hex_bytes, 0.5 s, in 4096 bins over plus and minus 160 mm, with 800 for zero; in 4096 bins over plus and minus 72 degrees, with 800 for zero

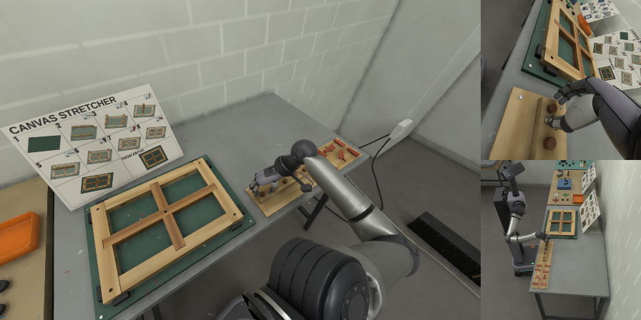R 77 547 344, 0 100 0, -100 0 -5, 30, tips 12 18 105, 20 61 105, 5 61 105, -8 34 55. Base. Head -43 48. Camera 587, 0 74 67, 100 0 0

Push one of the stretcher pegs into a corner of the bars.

7F87FD80E800800800A4080B81C8008008008008007F27FF800800800800800800800800
